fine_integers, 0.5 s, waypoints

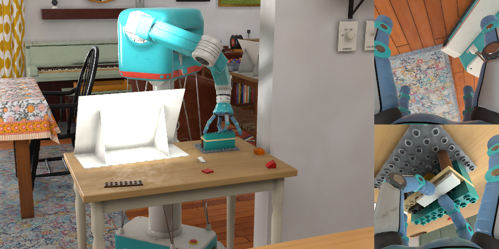R 340 -111 801, 12 -31 -94, 66 -68 31, 11, tips 0 -12 111, 79 0 120, 0 12 111, -79 0 120. L -131 349 476, 7 -3 -100, 97 -22 8, 126, tips 0 73 123, 73 0 123, 0 -73 123, -73 0 123. Base. Camera 1118 -2085 1339, -42 88 -23, 90 43 0
34021,-11128,80138,26066,10223,11,1069,0,-1189,11085,7931,0,12022,0,1220,11093,-7892,0,11989,-13134,34877,47552,24021,19166,550,12610,0,7271,12313,7279,0,12309,0,-7278,12309,-7278,0,12309,0,0,0

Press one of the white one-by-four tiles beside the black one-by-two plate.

34069,-11120,79969,26061,10238,4,0,0,-1089,10984,7915,0,12032,0,1021,11043,-7860,0,12005,-13129,34886,47547,24026,19169,535,12610,0,7273,12311,7281,0,12308,0,-7280,12308,-7280,0,12308,-1,-2,-2
